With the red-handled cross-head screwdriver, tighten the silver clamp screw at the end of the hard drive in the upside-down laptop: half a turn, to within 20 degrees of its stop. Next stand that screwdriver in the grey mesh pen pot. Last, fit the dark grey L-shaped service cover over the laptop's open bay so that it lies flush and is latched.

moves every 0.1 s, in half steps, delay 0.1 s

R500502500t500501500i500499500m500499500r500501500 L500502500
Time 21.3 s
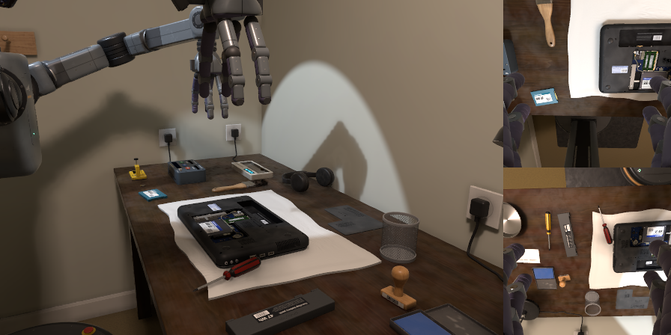C514 R491507417500600500461500592151t522413676i522587676m478587676r478413676e387451394 L466530555500600500539500408151t522588676i522412676m478412676r478588676e379482613

R499510501t500509500i500491500m500491500r500509500e502508493 L497502503500496500500
R496522504500498500500t500512500i500488500m500488500r500512500e503522479 L493500504500492500500
R493540507500494500500t500511500i500489500m500489500r500511500e502528472 L485498508500486500500
R487560509500490500500t500507499i500490499m500490499r500510499 L477494513500476500500
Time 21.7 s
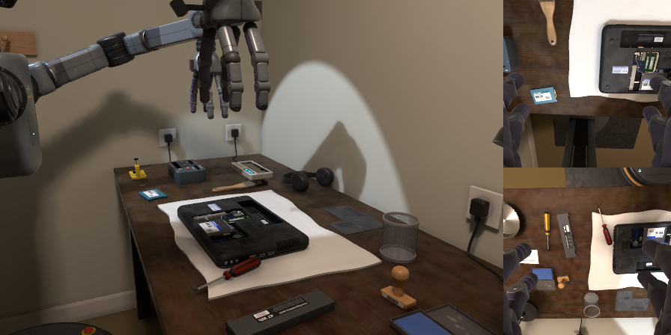C514 R490510418500600500460500592135t522423676i522577676m478577676r478423676e388454391 L465530555500600500543500410151t522588676i522412676m478412676r478588676e379482613

R484576512500490500500t500505500i500489500m500489500r500511500 L471494518500470500500
R484578515500490500500t500505500i500489500m500489500r500511500 L471492521500468500500
R485580513500488500500t500507500i500488500m500488500r500512500 L471492521500468500500
R485582513500488500500t500508500i500489500m500489500r500511500 L471494518500468500500
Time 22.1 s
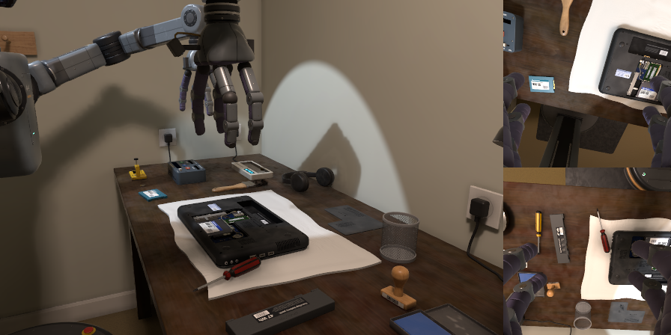C514 R487526421500600500453500588114t522430676i522564676m478564676r478436676e387459386 L459528559500600500562500422151t522588676i522412676m478412676r478588676e374481618

R484584512500488500500t500508500i500489500m500489500r500511500 L469494517499466501500
R484580512500488500500t500508500i500488500m500488500r500512500 L471492518499466501500
R484580515500490500500t500509500i500488500m500488500r500512500 L469492520501468501500
R484580515500490500500t500509500i500488500m500488500r500512500 L469492520501468501500
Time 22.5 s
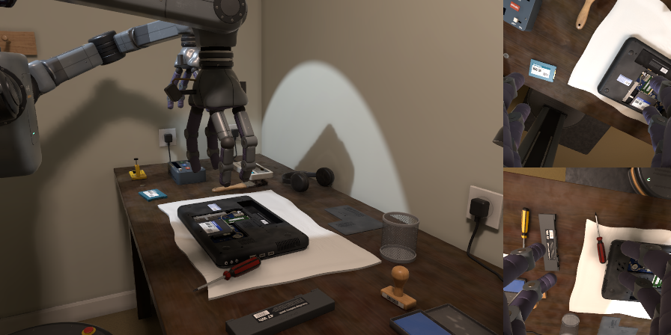C514 R484544423500600500445500584089t522441676i522550676m478550676r478450676e387464382 L453526563501600500580499440151t522588676i522412676m478412676r478588676e368480623

R484582512500488500500t500509500i500488500m500488500r500512500 L469494520500466500500
R484582512500488500500t500510500i500488500m500488500r500512500 L469494520499466501500
R487578512501490499500t500512500i500488500m500488500r500512500 L471494518500468503500
R488572511501492499500t500512500i500488500m500488500r500512500 L473494518501470501500e472488511
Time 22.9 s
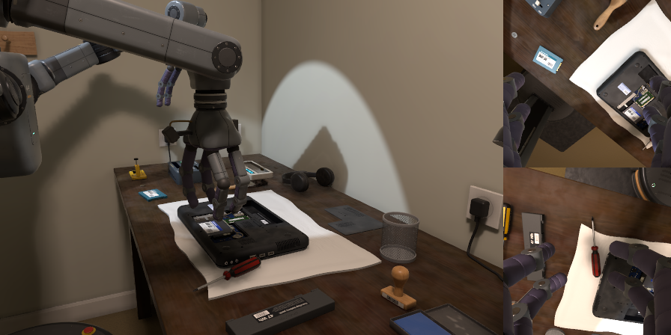C514 R480562426500600500438500579063t522453676i522536676m478536676r478464676e389469380 L446524568500600500593499463151t522588676i522412676m478412676r478588676e361479627

R491566508500494500500t500512500i500488500m500488500r500512500 L478496514500476500500
R494560505500496500500t500512500i500494500m500494500r500506500 L484496509500484500500
R497554503500496500500t500512500i500496500m500496500r500504500 L491498505501492501500
R497552503t500502499i500497499m500497499r500503499
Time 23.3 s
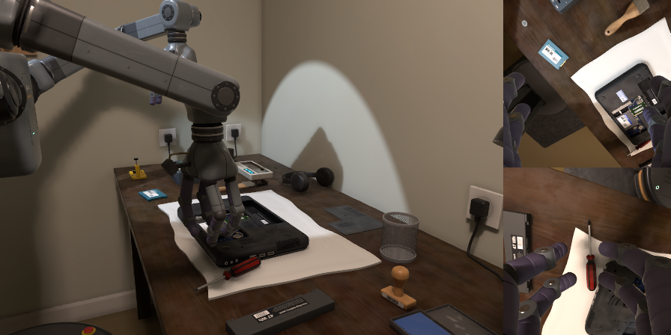C514 R479576428500600500435500576035t522469676i522524676m478524676r478476676e392473379 L442522570500600500598500479151t522588676i522412676m478412676r478588676e356478630

R499550501t500508497i500484495m500484495r500516495
R497550503500498500500t500505500i500499500m500499500r500501500
R497540503t500503501
R499528501t500501501
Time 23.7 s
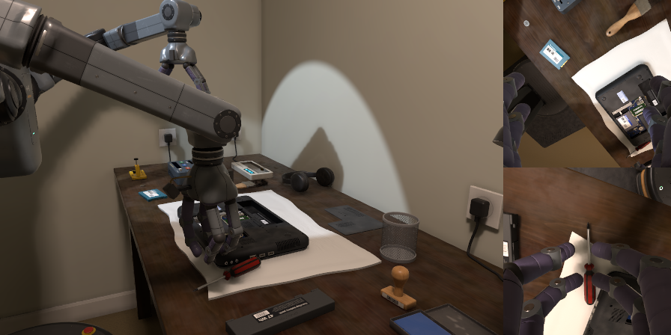C514 R478587428499600500433499575020t522477675i522517674m478517674r478483674e395477378 L442522570500600501598500479151t522588676i522412676m478412676r478588676e356478630

R500516500
hold
Rt500501500
hold
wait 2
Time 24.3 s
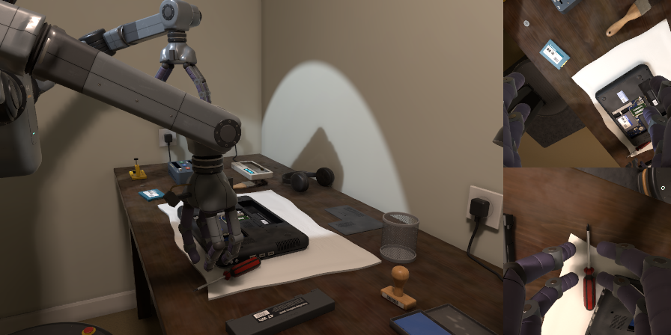C514 R478589428499600500433500575024t522478675i522522676m478522676r478478676e397479378 L442522570500600500598500479151t522588676i522412676m478412676r478588676e356478630

hold
R500504500 L499504501
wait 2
R500504500499498499500
R499514501
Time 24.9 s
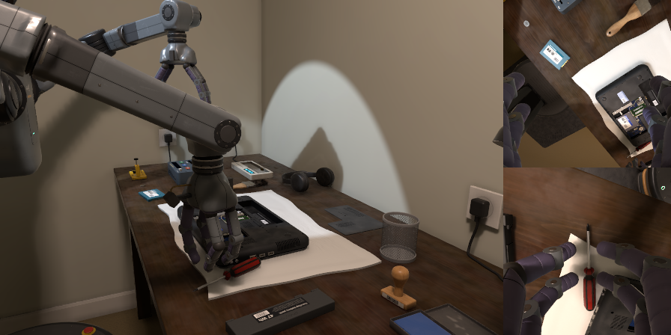C514 R478589428500600500433500574024t522478675i522522676m478522676r478478676e397479378 L442523571500600500598500479151t522588676i522412676m478412676r478588676e356478630

R500528503
R501536501
R501538501501500499500
R500534503
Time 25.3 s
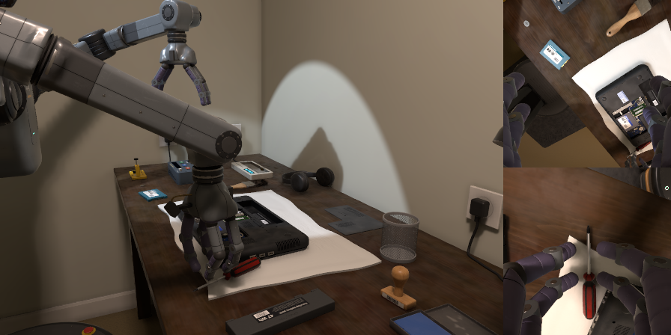C514 R478595429500600500433500574024t522478675i522522676m478522676r478478676e398481378 L442523571500600500598500479151t522588676i522412676m478412676r478588676e356478630

R500528500
R500520500
R499514501
R500508500
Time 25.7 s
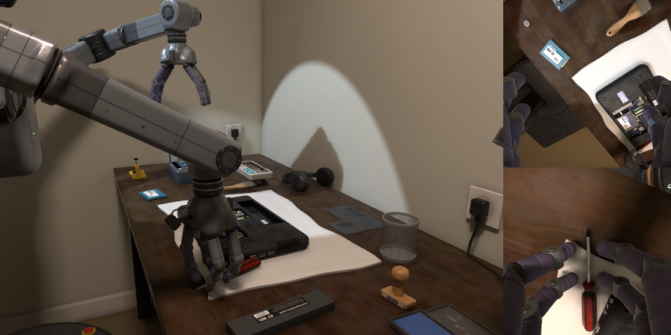C514 R478601429500600500433500574024t522478675i522522676m478522676r478478676e400485377 L442523571500600500598500479151t522588676i522412676m478412676r478588676e356478630

R500504500
hold
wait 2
R500506500
R500508500
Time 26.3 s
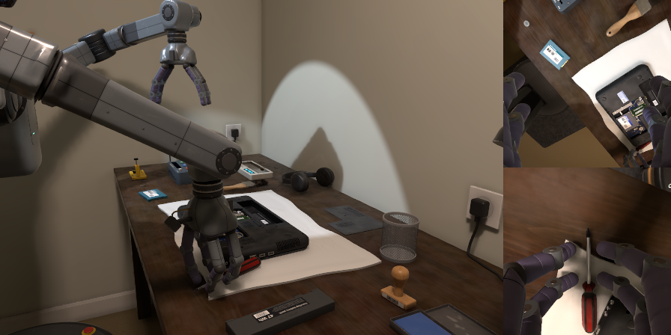C514 R478601429501600500433500574024t522478675i522522676m478522676r478478676e400485377 L442523571500600500598500479151t522588676i522412676m478412676r478588676e356478630

R500508500
hold
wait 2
R500504500
R500506500
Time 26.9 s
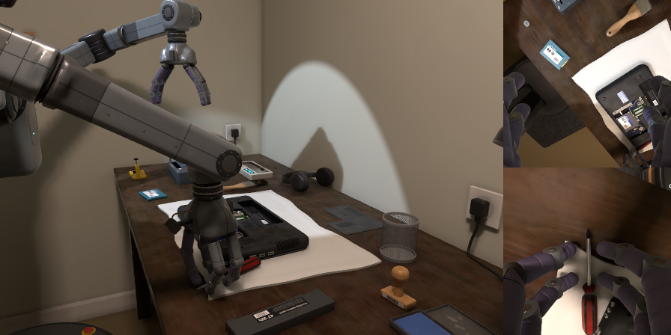C514 R478602429501600500433500574024t522478675i522522676m478522676r478478676e400486377 L442523571500600500598500479151t522588676i522412676m478412676r478588676e356478630

hold
R499506501
hold
hold
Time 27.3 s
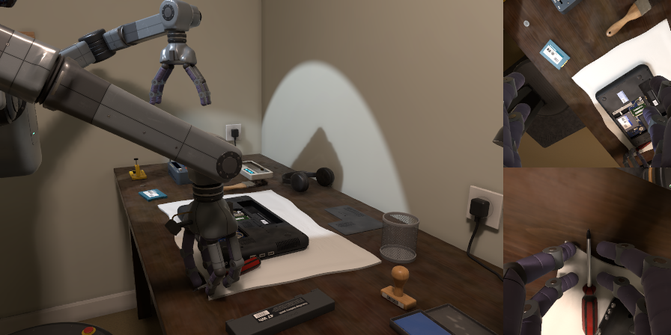C514 R478603429501600500433500574024t522478675i522522676m478522676r478478676e401486377 L442523571500600500598500479151t522588676i522412676m478412676r478588676e356478630

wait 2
R500504500
R500506500
R500506500
Rm500501500
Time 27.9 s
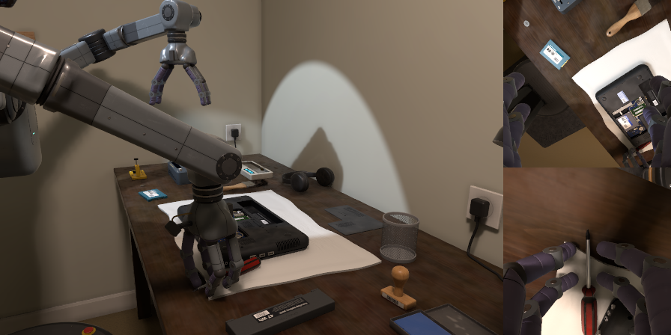C514 R478603429501600500433500574024t522478675i522522676m478521676r478478676e401487377 L441522571500600500598500479151t522588676i522412676m478412676r478588676e356478630

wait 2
Rt500504500i500495500m500496500r500505500
hold
Rt500504500i500495500r500505500
Rt500504501i500495500m500496501r500505500
Rt500504501i500495500m500496501r500505500
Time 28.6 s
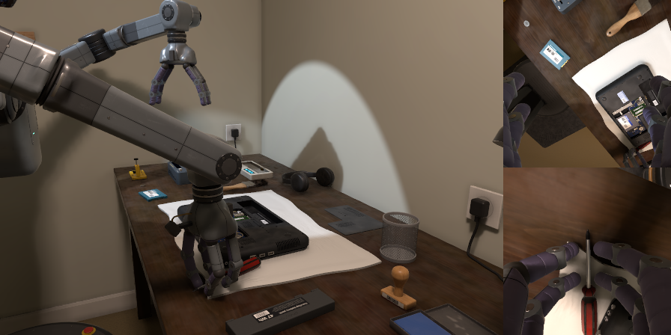C514 R478603429501600500433500574016t522482675i522517676m478518675r478482676e401487377 L441523571500600500598500479151t522588676i522412676m478412676r478588676e356478630

Rt500505500i500495500m500496500r500505500
Rt500506500i500495500m500494500r500506500
Rt500506500i500495500m500494500r500506500
Rt500505500i500495500r500506500
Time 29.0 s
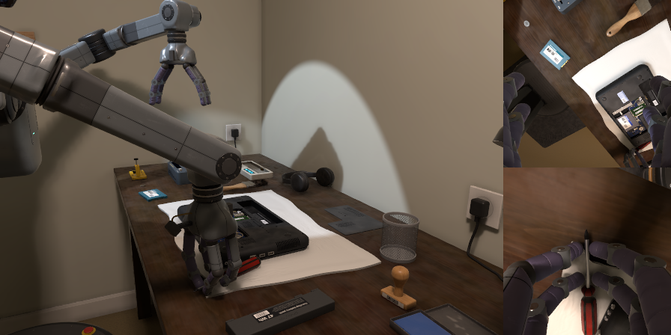C514 R478603429501600500433500574005t522488676i522512676m478514676r478488676e401487377 L441523571500600500598500479151t522588676i522412676m478412676r478588676e356478630

Rt500500499i500499499m500494499r500502499
Rm500493499
Rt500509497i500488495m500490496r500512495
Rt500522490i500470485m500472485r500530484
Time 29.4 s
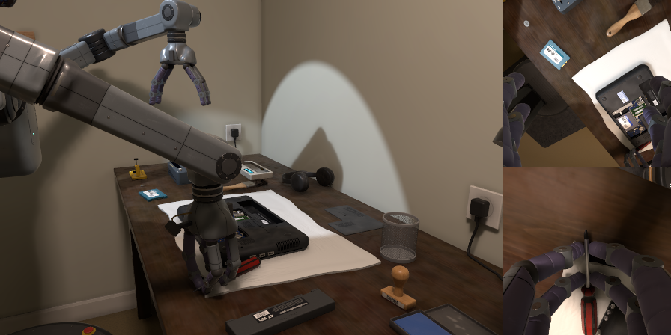C514 R478603429501600500433500574003t522489676i522511676m478511677r478489677e401487377 L441523571500600500598500479151t522588676i522412676m478412676r478588676e356478630

Rt500532482i500457472m500458472r500544471
Rt500534478i500453466m500454467r500547466
Ri500458470m500459470r500542470
Rt500530480
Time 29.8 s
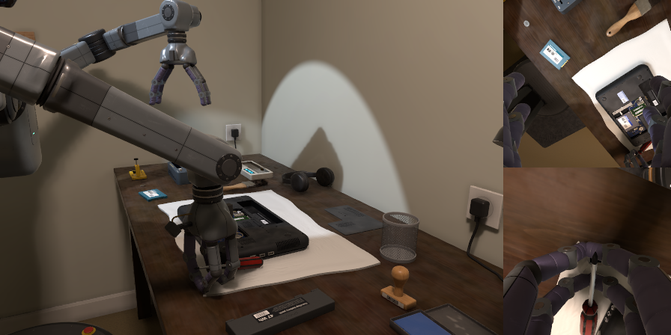C514 R478604429501600500433500574000t522495674i522505674m478505674r478497673e401487377 L442523571500600500598500479151t522588676i522412676m478412676r478588676e356478630

hold
Ri500458469m500458470
Rt500527483i500461473m500462474r500537474
Rt500512493i500480488m500480488r500518489
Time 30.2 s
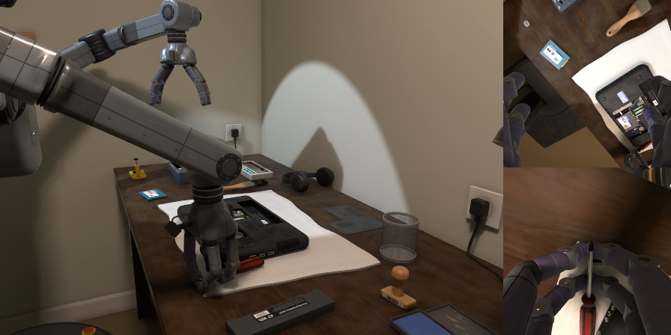C514 R478604429501600500433500574000t522495674i522505674m478507674r478497674e401487377 L442523571500600500598500479151t522588676i522412676m478412676r478588676e356478630

Rt500494500i500504499m500503499r500494500
Rt500487501i500513501m500512501r500484502
Rt500487501m500512502r500485503
Rt500489502
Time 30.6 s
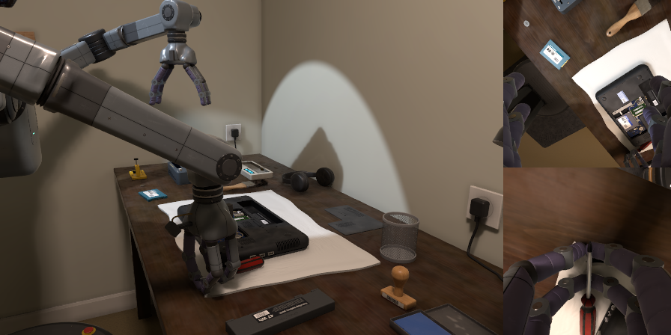C514 R478604429501600500433500574002t522488675i522509674m478509673r478493673e401487377 L442523571500600500598500479151t522588676i522412676m478412676r478588676e356478630

Rt500493501i500504501r500495501
Rm500503501
Rm500503501
R500502500t500502499i500496499m500498499r500504499
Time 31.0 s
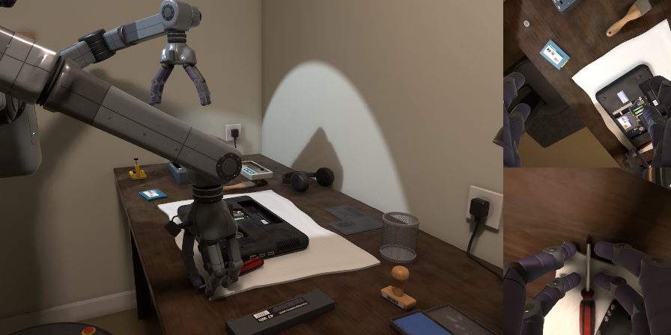C514 R478603429501600500433500574021t522478676i522518676m478517675r478482676e401487377 L441523571500600500598500479151t522588676i522412676m478412676r478588676e356478630

Rt500509498i500489497m500491497r500511497
R499500501t500514495i500482493m500483493r500518493
Rt500513496i500483493m500483493r500517493
R500498503t500495503i500510503m500509504r500491503
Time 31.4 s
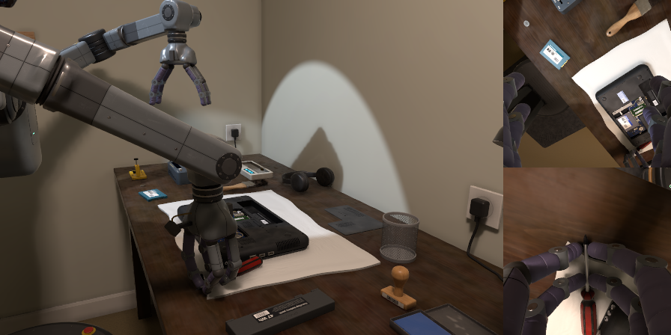C514 R478603429501600500433500574001t522488673i522508673m478509672r478489673e401487377 L442523571500600500598500479151t522588676i522412676m478412676r478588676e356478630

Rt500492504i500514504m500513505r500489503
R500500500t500491503i500515504m500514504r500488503
Rt500497500i500505501m500505501r500495501
Rt500500499i500499500m500500499r500501500
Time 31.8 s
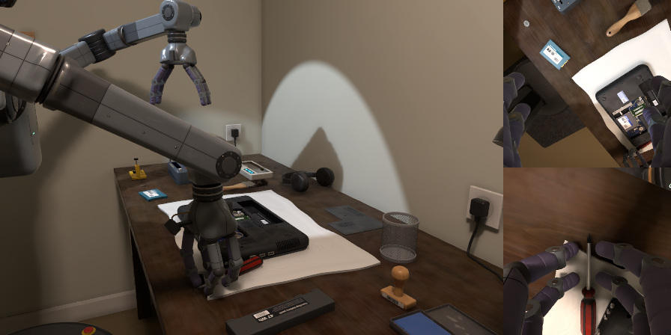C514 R478603429501600500433500574022t522480676i522521676m478521677r478479676e401486377 L442523571500600500598500479151t522588676i522412676m478412676r478588676e356478630

Rt500502500
Rt500504501i500494500m500494500r500506500
Rt500504500i500494500m500495500r500505500
Rt500506500i500494500m500495500r500505500
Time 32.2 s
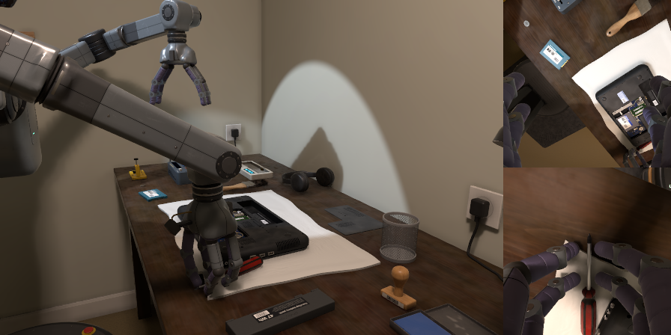C514 R478603429501600500433500574016t522483676i522518676m478518676r478483676e401486377 L442523571500600500598500479151t522588676i522412676m478412676r478588676e356478630

Rt500506500i500494500m500495500r500506500
Rt500505500i500494500m500495500r500505500
Rt500506500i500494500m500495500r500506500
Rt500506500i500497500m500495500r500506500
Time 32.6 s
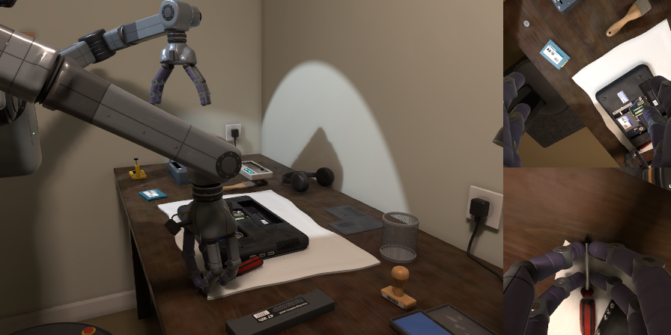C514 R478603429501600500433500574003t522489676i522511677m478512676r478489676e401486377 L442523571500600500598500479151t522588676i522412676m478412676r478588676e356478630

Rt500500499i500499499m500495500r500501499
Rt500505498i500491497m500494498r500507498
Rt500509496i500486494m500489495r500512495
Ri500486495m500489495r500513495
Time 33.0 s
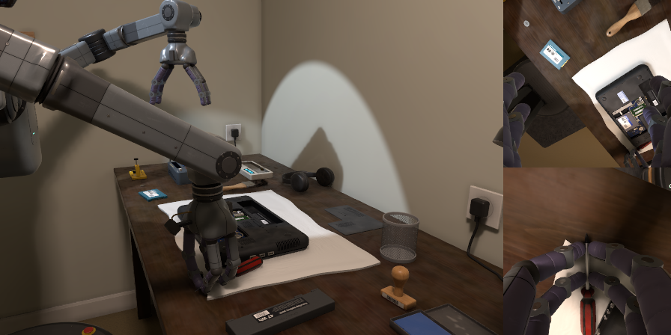C514 R478603429501600500433500574001t522490676i522510677m478510677r478490677e401486377 L442523571500600500598500479151t522588676i522412676m478412676r478588676e356478630

hold
hold
R502500496
R502498487
R504498478
